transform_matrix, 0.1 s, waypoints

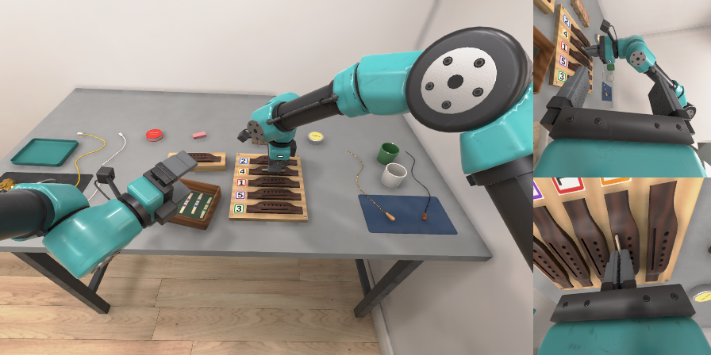R 747 -167 43, 3 6 -100, 91 -41 0, 2. L 658 98 205, 49 -87 -6, -26 -21 94, 94. Camera 275 122 583, 60 -33 -73, -45 -89 4
right matrix: 0.412 0.911 0.030 0.747 0.909 -0.413 0.059 -0.167 0.066 0.003 -0.998 0.043; gripper: 0.002
left matrix: 0.834 -0.259 0.487 0.658 0.444 -0.208 -0.872 0.098 0.327 0.943 -0.059 0.205; gripper: 0.094

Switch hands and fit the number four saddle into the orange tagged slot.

right matrix: 0.412 0.911 0.025 0.747 0.910 -0.412 0.031 -0.168 0.039 0.009 -0.999 0.040; gripper: 0.000
left matrix: 0.833 -0.257 0.489 0.658 0.446 -0.210 -0.870 0.098 0.327 0.943 -0.060 0.205
